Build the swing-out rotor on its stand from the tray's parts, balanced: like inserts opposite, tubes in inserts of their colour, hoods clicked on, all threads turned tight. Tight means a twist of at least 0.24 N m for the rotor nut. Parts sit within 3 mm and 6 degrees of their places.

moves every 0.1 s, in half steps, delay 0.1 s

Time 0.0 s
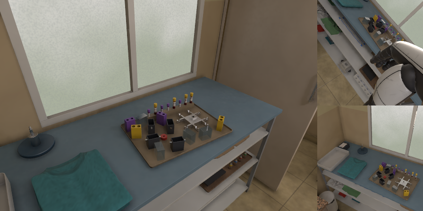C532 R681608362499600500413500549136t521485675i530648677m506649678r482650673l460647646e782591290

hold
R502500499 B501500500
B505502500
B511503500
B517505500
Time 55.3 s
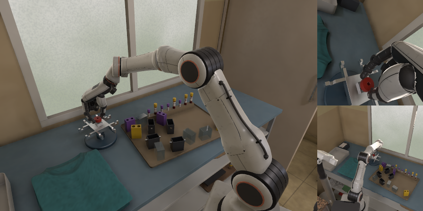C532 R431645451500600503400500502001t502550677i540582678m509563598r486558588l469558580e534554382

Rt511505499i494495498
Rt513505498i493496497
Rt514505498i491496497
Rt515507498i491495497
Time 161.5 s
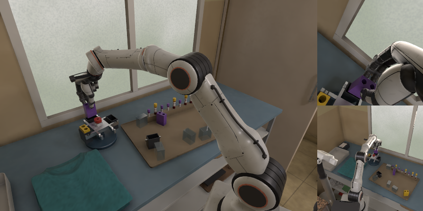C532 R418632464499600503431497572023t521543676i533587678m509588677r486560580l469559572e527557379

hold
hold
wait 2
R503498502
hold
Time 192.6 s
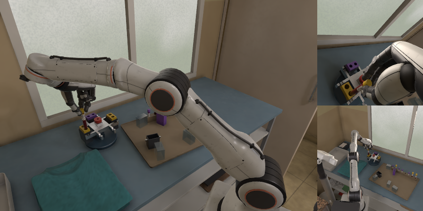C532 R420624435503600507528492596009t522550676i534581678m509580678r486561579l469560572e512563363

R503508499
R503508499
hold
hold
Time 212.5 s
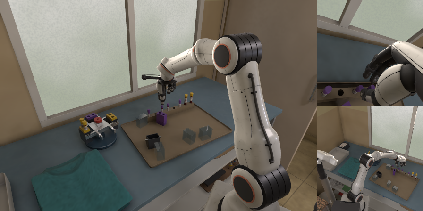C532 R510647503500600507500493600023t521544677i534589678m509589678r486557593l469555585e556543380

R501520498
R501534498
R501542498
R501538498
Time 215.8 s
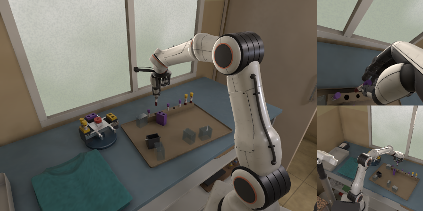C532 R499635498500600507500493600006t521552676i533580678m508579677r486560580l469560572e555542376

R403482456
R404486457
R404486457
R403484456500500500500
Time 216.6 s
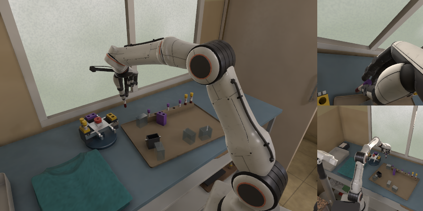C532 R454628478501600507501493600005t522553676i534580678m508578676r485561579l469560572e535549374

R403488456
R403488456
R404488457500500500500t500509498i499493498m500498500
R406492458
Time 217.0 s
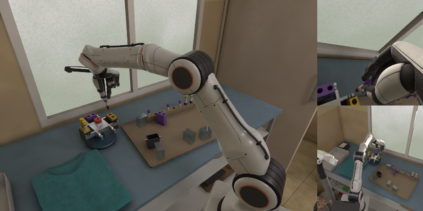C532 R433626469501600507501493600005t521553676i534580678m508578676r485561579l469560572e522559375

R416500461
R440506472499500502500
R466510483
R489508495
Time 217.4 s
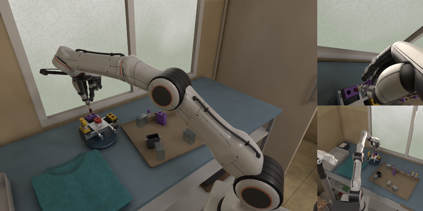C532 R417626461501600506502494600004t521553676i534580678m508579677r485561579l469560572e511569375

R499502497
hold
hold
hold
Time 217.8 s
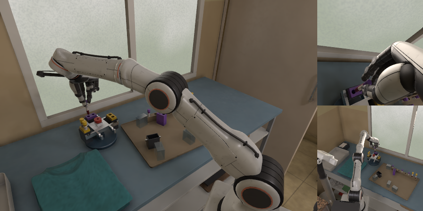C532 R416627461501600506501494600004t521553676i534580678m508579677r485561579l469560572e511569375

hold
R503498502
R505498503
hold
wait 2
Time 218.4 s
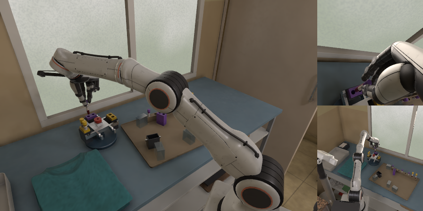C532 R416627461501600506501494600004t521553676i534580678m508579677r485561579l469560572e512569375

R501504498499500502500
R502508497497500505500
R504506498
R504500500
hold
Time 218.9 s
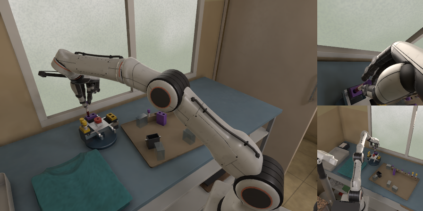C532 R416629461498600505502495600004t521553676i534580678m508579677r485561579l469560572e513568375

hold
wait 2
R503500499
R502502497t502509497i498493497
R502504497501500498500
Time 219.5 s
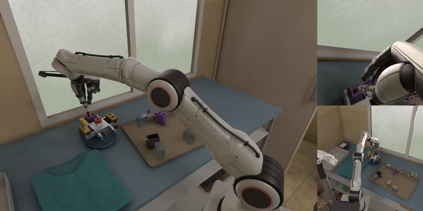C532 R416629461499600505502495600004t521553676i534580678m508579677r485561579l469560572e513568375

R501508498
R501510498
R503510499
hold
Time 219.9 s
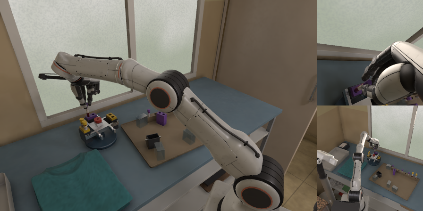C532 R416631461499600505502495600004t521553676i534580678m508579677r485561579l469560572e512569375

hold
hold
R503502499
R503510499
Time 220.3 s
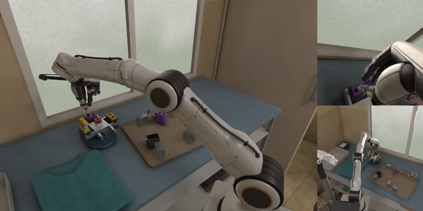C532 R416632461499600505502495600004t521553676i534580678m508579677r485561579l469560572e512568375

R503522499
R503530499
R503534499
R502530501
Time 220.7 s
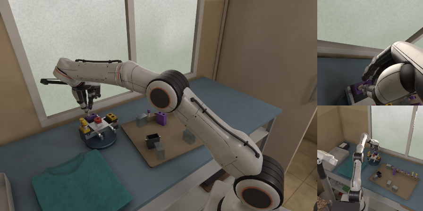C532 R416637461499600505501495600004t521553676i534580678m508579677r485561579l469560572e512569375

R503522499
R503512499t501506498i498495498
R503504499t500502500i499498500m500499500
Rt500499500i500501500m500501500
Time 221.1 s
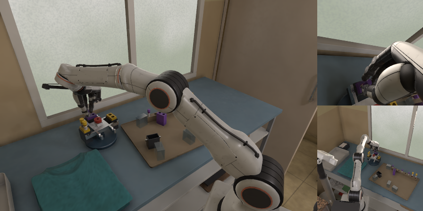C532 R416642461499600505502495600005t521553676i534580678m508579677r485561579l469560572e512569375

Rt500499500m500502500
Rt500498500i500502500m500503500
Rt500498500i500502500m500503500
Rt500495500i500505500m500506500r500499502l500499502
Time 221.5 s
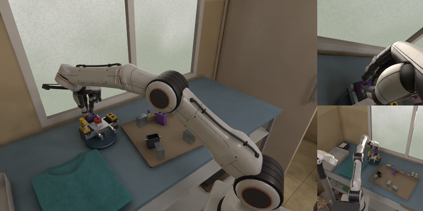C532 R416642461499600505502495600009t521551677i534582678m508581677r485561579l469560572e512569375

Ri500505500m500506500
Rr500497508l501497507
Rt501498500r500498506l502496506
Rm501500500r501496507l501498507
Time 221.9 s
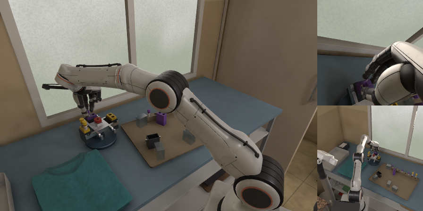C532 R416642461499600505502495600019t521547676i534587678m508587677r486558585l469557577e512569375

Rr501498505l501499506
Rl500501504
Rr500500503l500500503
Rr499501502l500500501
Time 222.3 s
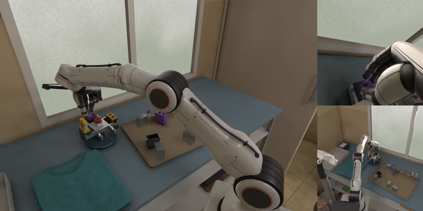C532 R416642461499600505502495600020t521546676i534587678m509587677r487556592l469556584e512569375

R503496499r499501502
R506484501
R516472505r500501501
R544466516500496500500
R575470528500492500500t500498500i500502500m500502501
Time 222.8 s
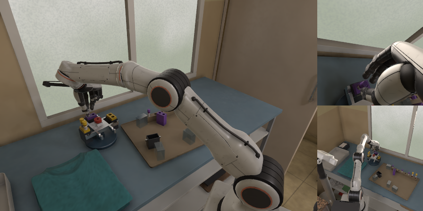C532 R420638463500600505500495600020t521546676i534587678m509587677r486557593l469556584e515565375

R594480535500490500500
R602494538500490500500m500502500
R603506539500490500500
R602510538500490500500
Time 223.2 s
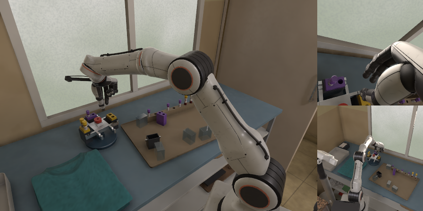C532 R438636470499600506493494600024t521544676i534589678m509589678r486557594l469556584e527554374

R600512536500490500500
R600512539500490500500
R599512538500490500500
R600514536501490498500
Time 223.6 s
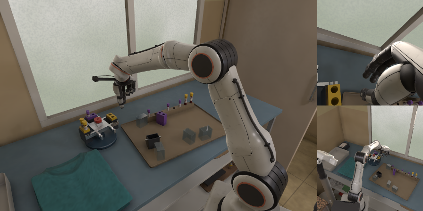C532 R462639480498600506484494599024t521544676i534589678m509589678r486557594l469556584e543545374

R600514536501492498500
R597516537500492500500
R597520537502490501500
R586522532502492501500
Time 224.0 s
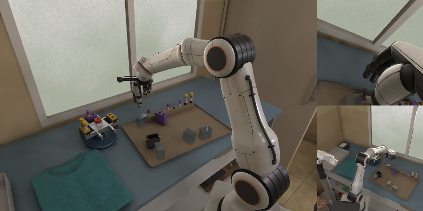C532 R480643487498600506477494597024t521544676i534589678m509589678r486557594l469556584e550542374

R562522522500496500500
R535518512501498498500
R514510504
hold
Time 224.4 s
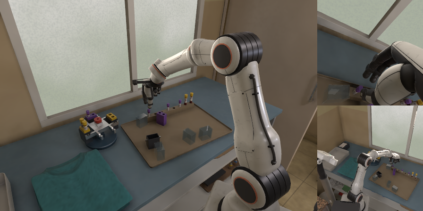C532 R492647492498600506474493596024t521544676i534589678m509589678r486557594l469556584e554542376

R501498498500500500500
hold
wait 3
R500498496
hold
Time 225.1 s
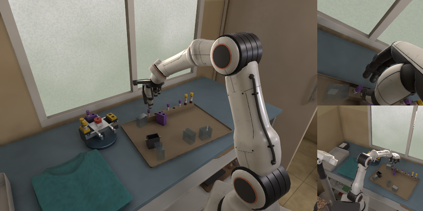C532 R492648492498600506474493596024t521544676i534589678m509589678r486557594l469556584e554542377

hold
hold
R501506498
R501518498
R502534497
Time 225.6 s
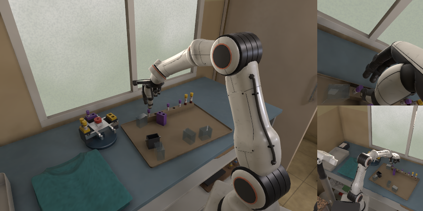C532 R492648492498600507474493596024t521544676i534589678m509589678r486557594l469556584e554542377

R501544498
R501538498
R501524498
R502510497
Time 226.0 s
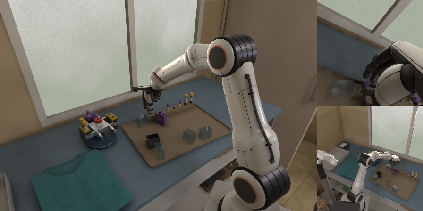C532 R491656492498600506474494596024t521544676i534589678m509589678r486557594l469556584e553544379

hold
hold
Rt500503500i500496500m500498500
Rt500505500i500494500m500496500
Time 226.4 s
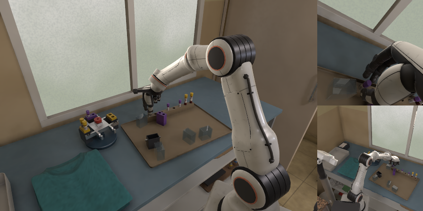C532 R492658492498600506474493596023t521544676i534589678m509589678r486557594l469556584e552544380

Rm500496500
Rt500504500i500494500m500495500
Rt500504500i500494500m500495500
Rt500504500i500494500m500495500
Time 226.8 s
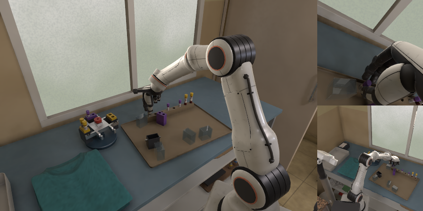C532 R492658492498600506474493596012t521549677i534582678m509584678r486557594l469556584e552544380

Rt500504500i499494499m500495500
Rt500499500i499498499m500499500
Rt500504499i499497499m500499499
Rt501509497i499496498m499498498r500500496l501500497
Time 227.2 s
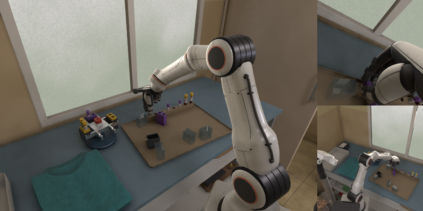C532 R492658492498600506474493596008t521550677i534578678m509580678r486557594l469556584e552544380

Rt501513496i499495498m499496498l501501496
Rr500500496
Rt501510497i499494498r500500496l501501496
Rr500500496
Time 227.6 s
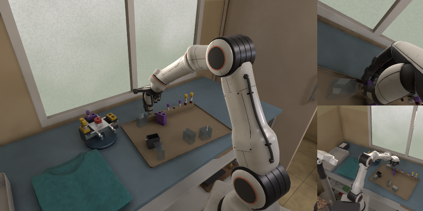C532 R492658492498600506474493596005t521553676i534578678m508580677r486557589l470557580e552544380

Rm500495498r500501496l501501497
R501496498r500501496l500501497
R501484498
R501466498i498496499r499501496l500501497
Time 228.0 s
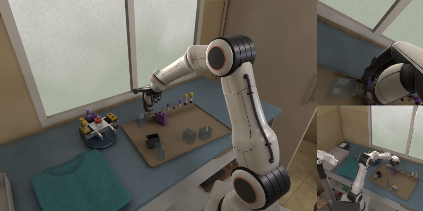C532 R492657492498600506474493596005t521552676i534577678m509580677r486558584l470558576e552544380

R501436498
R497416498r499501497l500501497
R475412491500498500500
R449428480498494499500i499495498r500502498
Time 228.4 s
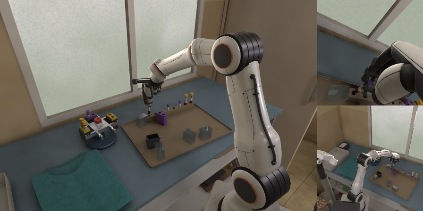C532 R491644491498600507474493596005t521552676i533577678m509580677r486559581l469559573e555542376

R424444471498492499500
R412460466500492500500
R408472466500490500500
R406476465500490500500
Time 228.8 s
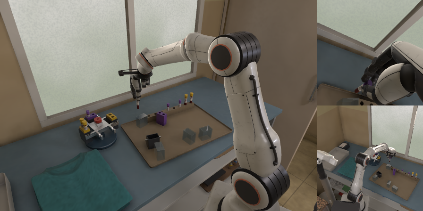C532 R474633485498600506468493595005t521552676i534577678m509580677r486560580l469559572e552541373

R406480465500490500500
R405480464499490502500
R406482465499490502500
R408482466501490503500
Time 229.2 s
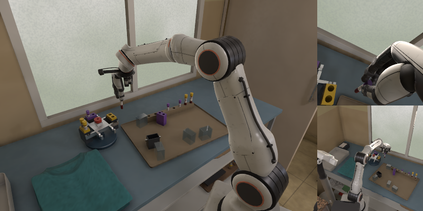C532 R450628477498600506461494592005t521552676i534577678m509580677r486560580l469559572e542545374

R408484466502490501500
R406486465500490500500
R408490466499492502500
R418494470501492503500
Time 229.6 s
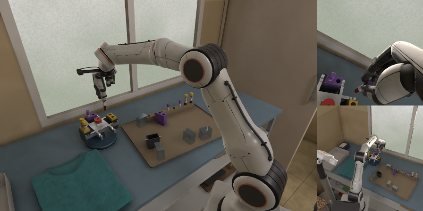C532 R430626469498600505455494589005t521552676i534577678m509580677r486560580l469559572e532551375

R442502476501494503500
R467508484501496503500
R489506495
R498500499
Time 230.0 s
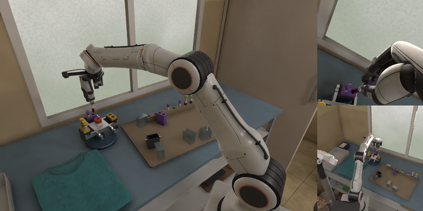C532 R421627466498600506452494587005t521552676i534577678m509580677r486560580l469559572e527555376

hold
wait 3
R504498500
hold
hold
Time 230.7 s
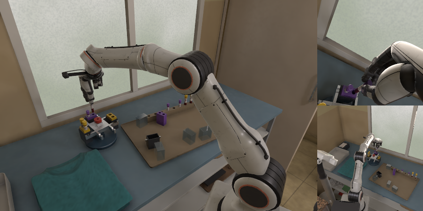C532 R421627466497600506452494587005t521552676i534577678m509580677r486560580l469559572e527555376

hold
R501500498
R500504496502500501500
R500508496
R501508498
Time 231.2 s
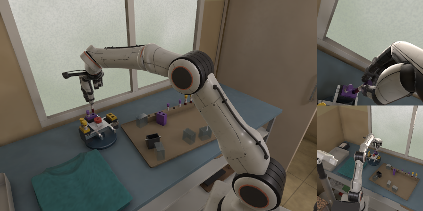C532 R421628466497600506452493587005t521552676i534577678m509580677r486560580l469559572e527554375

R501508498
R501510498
R501510498t500509497r500501499
R503508499
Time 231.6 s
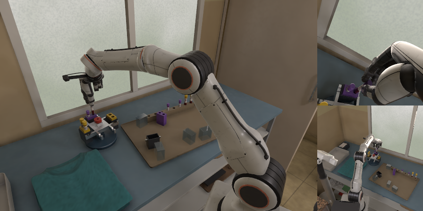C532 R421630466497600506452493587005t521552676i534577678m509580677r486560580l469559572e527555375

R503504499
hold
hold
R503502499
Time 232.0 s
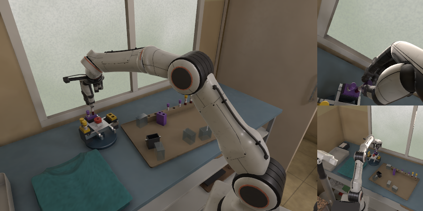C532 R421632466497600506452493587005t521552676i534577678m509580677r486561579l469559572e527555375

R503510499
R503520499
R503528499
R503534499
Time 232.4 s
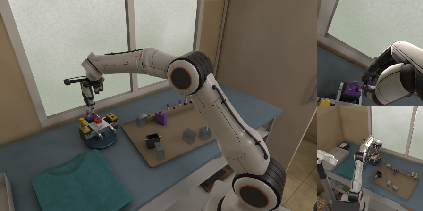C532 R421635466497600506452493587005t521552676i534577678m509580677r486561579l469559572e527555376

R503532499
R503524499
R503514499t500507498i499497499m500496498
Rt500502500i500499500m500499500
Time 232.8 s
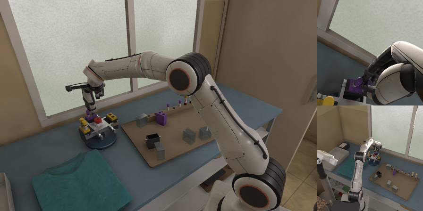C532 R421642466497600506452493587005t521552676i534577678m509580677r486561579l469559572e526556376

Rt500499500i500501500m500501500
R501498498t500499500i500501500
R501498498t500498500i500502500m500502500
Rt500498500i500503500m500503500
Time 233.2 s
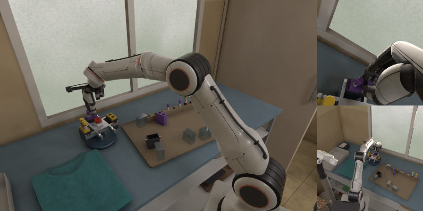C532 R421642466497600506452493587008t521551676i534579678m509581678r486561579l469559572e526556376

Rt500495500i500507500m500506500r500499502l500499502
Ri500508500
Rt501497500i500506500m500503500r500497509l501497507
Rr500498506l501498505
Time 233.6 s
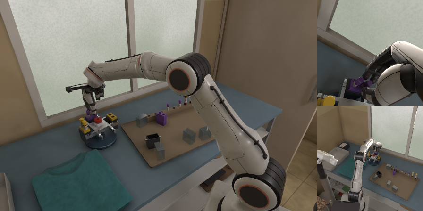C532 R421642466497600506452493587020t521546676i534587678m509587678r486559582l469558575e526556376

Rl501498508
Rr500498505
Rl501499505
hold
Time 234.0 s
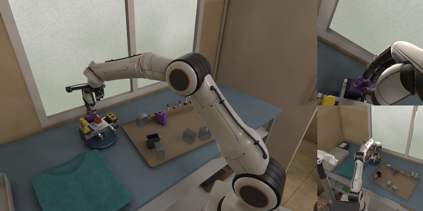C532 R421642466497600506452493587020t521546676i534587678m509587678r486557589l469556582e526556376

Rr500500502
R503496499r500501502
R506484501
R516470505r500501502
R540460518
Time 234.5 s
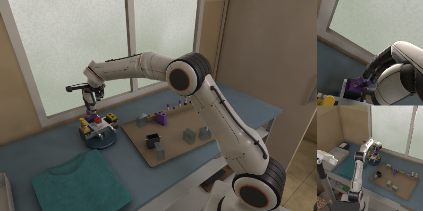C532 R421640466497600507452493587020t521546676i534587678m509587678r486557593l470555584e527555376

R570462532t500497500i500503500m500503500
R591472540
R597484544
R599494545
